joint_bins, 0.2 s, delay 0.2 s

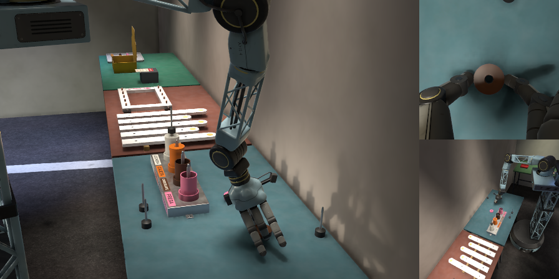R joints 39 95 22 96 -158 36 -138, 626 -169 807, 36 -14 -92, -31 -95 2, 54, tips 0 -40 176, 30 124 157, 0 38 178, -30 125 157. Torso joints 935. Camera -91 -1154 1576, 44 81 -37, 88 -48 1

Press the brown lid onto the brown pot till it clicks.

126 120 130 142 129 133 127 59 128 131 127 128 124 131 128 124 126 128 124 131 128
